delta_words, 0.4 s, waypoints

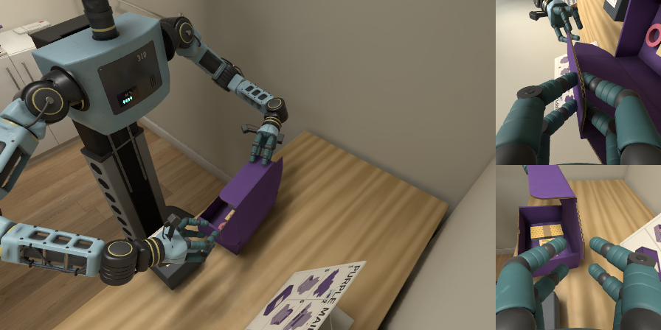R -104 671 429, 70 44 56, 64 -4 -77, 24, tips 18 -20 131, 19 20 131, -19 20 131, -19 -20 131. L 29 646 662, -30 17 -94, 0 98 18, 0, tips 19 7 130, 19 -6 131, -19 -6 130, -19 6 131. Base. Camera 865, 0 70 71, 100 0 0

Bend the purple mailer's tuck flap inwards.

R right 0 tipaway 0 open 1t500500500i500501500m500500500r500500500 L right 6 down 28 near 4 tipnear 13 ccw 3 tipright 39t500480488i500533477m500531478r500468477 B500500501
